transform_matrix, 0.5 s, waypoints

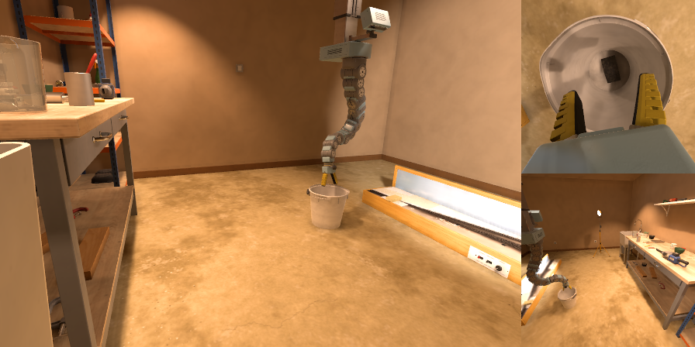R 171 -178 308, 18 0 -98, 2 -100 0, 87. Base. Camera 1631 -1503 929, -85 45 -27, 46 89 2
matrix: 0.983 0.024 0.183 0.171 0.024 -1.000 0.003 -0.178 0.183 0.002 -0.983 0.308; gripper: 0.087
base: 0.000 0.000 0.000

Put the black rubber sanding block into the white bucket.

matrix: 0.983 0.024 0.183 0.171 0.024 -1.000 0.003 -0.178 0.183 0.001 -0.983 0.315
